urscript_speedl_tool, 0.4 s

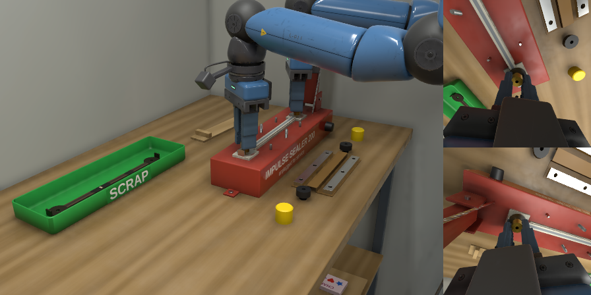R 171 333 1026, -1 100 0, -3 0 -100, 18. L 42 334 813, 0 100 0, 37 0 -93, 19. Camera 428, 0 40 92, 100 1 0

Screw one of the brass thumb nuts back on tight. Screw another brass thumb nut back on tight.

speedl(in_tool([0.005, 0.000, 0.000, -0.01, 0.03, -0.55]), a=5) # right
rq_move(173) # right
speedl(in_tool([-0.001, 0.000, 0.001, 0.00, 0.00, 0.98]), a=5) # left
rq_move(255) # left
